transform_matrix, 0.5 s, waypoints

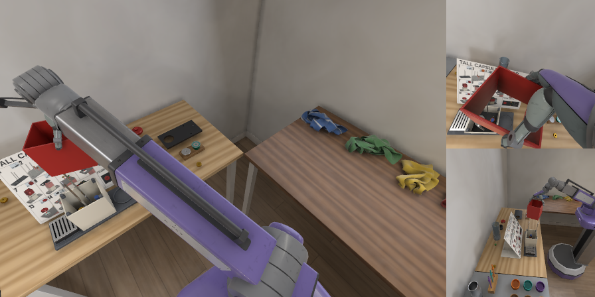R 667 279 445, -2 30 -95, 96 -26 -10, 93, tips 12 -20 117, 22 111 114, 4 109 121, -12 117 112, -29 115 87. Base. Camera 22 129 894, 55 -36 -75, -55 -84 0
matrix: 0.274 0.962 -0.015 0.667 0.919 -0.257 0.299 0.279 0.284 -0.096 -0.954 0.445; gripper: 0.093; thumb: 0.012 -0.020 0.117; index: 0.022 0.111 0.114; middle: 0.004 0.109 0.121; ring: -0.012 0.117 0.112; little: -0.029 0.115 0.087
base: 0.000 0.000 0.000

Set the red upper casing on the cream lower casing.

matrix: -0.023 0.994 -0.108 0.670 0.956 0.054 0.289 0.344 0.293 -0.096 -0.951 0.443; thumb: 0.013 0.008 0.124; index: 0.021 0.094 0.119; middle: 0.004 0.096 0.123; ring: -0.012 0.114 0.113; little: -0.029 0.114 0.089
